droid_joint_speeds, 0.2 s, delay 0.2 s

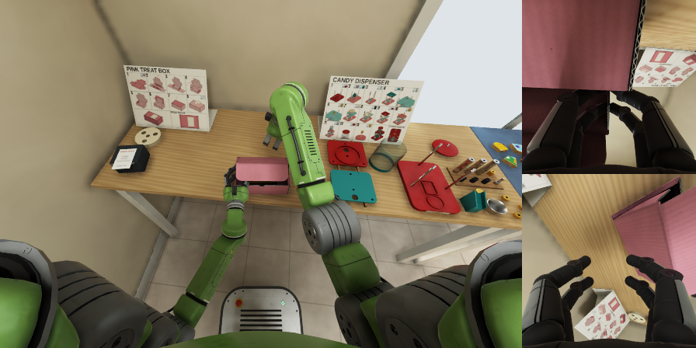R joints -16 3 77 39 33 -114 -101, 640 -56 1089, 45 5 -89, -81 45 -38, 50, tips 18 -33 146, 18 33 146, -18 33 146, -18 -33 147. L joints -25 -8 -11 107 -79 -31 8, 571 96 959, 100 3 -6, -3 100 -4, 0, tips 19 6 146, 18 -7 146, -18 -7 146, -18 6 146. Torso joints 770. Base. Head 0 55. Camera 105 0 1606, 57 0 -82, 0 -100 0

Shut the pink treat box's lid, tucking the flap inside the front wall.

[-0.21, 0.25, -0.02, -0.39, 0.25, -0.46, -0.05, 0.60, 0.000, 0.000, 0.000, 0.000, 0.000, 0.000, 0.000, 0.000, 0.000, 0.000, 0.000, 0.000, 0.00, 0.00, 0.00, 0.00, 0.00, 0.00, 0.00, 1.00, 0.000, 0.000, 0.000, 0.000, 0.000, 0.000, 0.000, 0.000, 0.000, 0.000, 0.000, 0.000, 0.000, 0.000, 0.000, 0.00, 0.00, 0.00]
